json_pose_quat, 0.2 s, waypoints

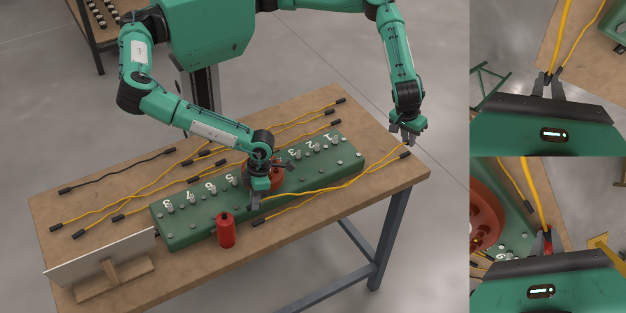R 723 -154 152, 13 -20 -97, 96 -23 17, 16. L 733 417 147, 9 20 -97, -96 -23 -14, 16. Base. Camera 1542 -560 1320, -63 27 -72, 44 90 -5
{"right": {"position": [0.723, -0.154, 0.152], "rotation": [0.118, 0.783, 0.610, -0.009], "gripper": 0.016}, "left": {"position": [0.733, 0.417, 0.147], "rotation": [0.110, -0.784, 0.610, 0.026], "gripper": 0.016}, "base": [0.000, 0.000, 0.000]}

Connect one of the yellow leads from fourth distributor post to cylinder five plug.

{"right": {"position": [0.694, -0.155, 0.195], "rotation": [0.075, 0.820, 0.562, 0.080], "gripper": 0.000}, "left": {"position": [0.719, 0.409, 0.188], "rotation": [0.070, -0.821, 0.564, -0.063], "gripper": 0.000}}
